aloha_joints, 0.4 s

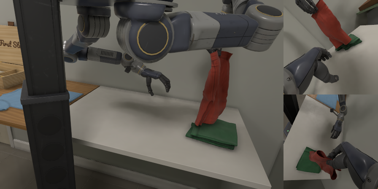R joints 8 98 -66 56 98 -107 -62, 518 -32 350, 15 -32 -94, -40 85 -35, 0, tips 15 38 125, 21 53 126, 6 54 127, -13 47 122, -27 49 109. L joints 101 58 -115 114 92 -30 -49, 412 188 112, 30 -29 -91, -64 64 -42, 70, tips 15 -4 124, 21 -89 125, 4 -89 125, -12 -90 122, -28 -92 108. Torso joints 588. Base. Camera -119 -584 462, 45 81 -37, 89 -46 7
[1.759, 1.011, -2.010, 1.982, 1.614, -0.518, -0.860, 0.73, 0.015, -0.004, 0.124, 0.021, -0.089, 0.125, 0.004, -0.089, 0.125, -0.012, -0.090, 0.122, -0.028, -0.092, 0.108, 0.146, 1.702, -1.147, 0.973, 1.716, -1.867, -1.085, 0.00, 0.015, 0.038, 0.125, 0.021, 0.053, 0.126, 0.006, 0.054, 0.127, -0.013, 0.047, 0.122, -0.027, 0.049, 0.109, 0.588, 0.000, 0.000, 0.000]

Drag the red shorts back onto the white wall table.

[1.759, 1.010, -2.010, 1.982, 1.614, -0.518, -0.861, 0.73, 0.015, -0.004, 0.125, 0.021, -0.090, 0.125, 0.004, -0.089, 0.125, -0.012, -0.090, 0.121, -0.027, -0.092, 0.108, 0.116, 1.710, -1.144, 0.962, 1.713, -1.868, -1.062, 0.00, 0.020, 0.080, 0.103, 0.019, 0.030, 0.115, 0.005, 0.040, 0.119, -0.013, 0.047, 0.122, -0.027, 0.049, 0.109, 0.588, 0.000, 0.000, 0.000]
